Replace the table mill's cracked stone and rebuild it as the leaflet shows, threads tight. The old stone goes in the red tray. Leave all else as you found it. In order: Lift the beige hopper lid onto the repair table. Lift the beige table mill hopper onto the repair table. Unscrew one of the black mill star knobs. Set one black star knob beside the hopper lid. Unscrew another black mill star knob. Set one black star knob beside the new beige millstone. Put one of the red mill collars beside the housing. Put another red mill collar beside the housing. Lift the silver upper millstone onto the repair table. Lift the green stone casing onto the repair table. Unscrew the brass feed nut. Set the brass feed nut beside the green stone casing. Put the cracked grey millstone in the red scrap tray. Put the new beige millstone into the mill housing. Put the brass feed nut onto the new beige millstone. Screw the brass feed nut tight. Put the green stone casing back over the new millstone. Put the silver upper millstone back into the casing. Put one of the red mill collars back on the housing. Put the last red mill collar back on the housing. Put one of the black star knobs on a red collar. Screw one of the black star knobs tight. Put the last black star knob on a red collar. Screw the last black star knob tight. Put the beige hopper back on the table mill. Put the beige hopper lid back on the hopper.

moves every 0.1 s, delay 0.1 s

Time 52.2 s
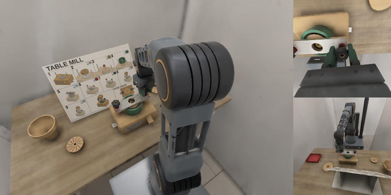C549 R498625369500600499564501577032e517535296

R499499501501442499500
R499499501501442500500
R499499501501442500500
R498499501501443500500
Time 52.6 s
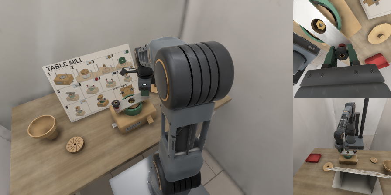C549 R498625369500600499471501596032e517535297

R498499500501443500500
R498499500501443500500
R499499500501442500500
R499499500501444500500
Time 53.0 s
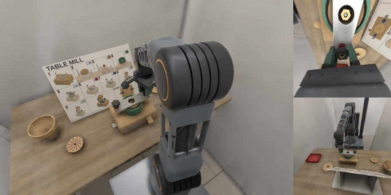C549 R498625369500600499413500550032e517535297

R499499500501462500500
R499500500501485500500
hold
hold
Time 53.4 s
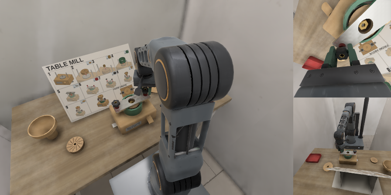C549 R498625369500600500400500506032e517535297

R499500500500501500514
hold
hold
hold
hold
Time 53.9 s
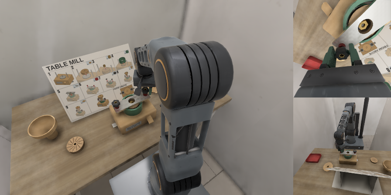C549 R497625369500600500400500507046e517535297

hold
R500500500500509500500
R500500500500531500500
R500500500500550500500
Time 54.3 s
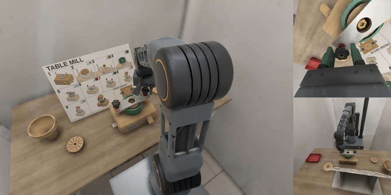C549 R497625369500600500404500528046e517535297

R500500500500557500500
R500500500500557500500
R500500500501557500500
R500500500501557500500
